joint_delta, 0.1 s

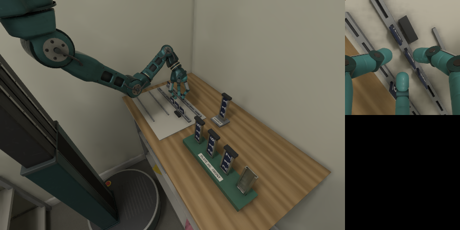R joints -23 35 78 -49 -105 -121, 542 87 977, -9 -17 -98, -55 83 -10, 32, tips 0 -24 152, 21 12 153, -21 12 152. Torso joints 753. Base. Camera 191 -587 1551, 29 66 -69, 89 -45 -5

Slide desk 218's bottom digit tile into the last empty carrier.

R474510424507525568501t500500500i500500500m500501500 B500500500
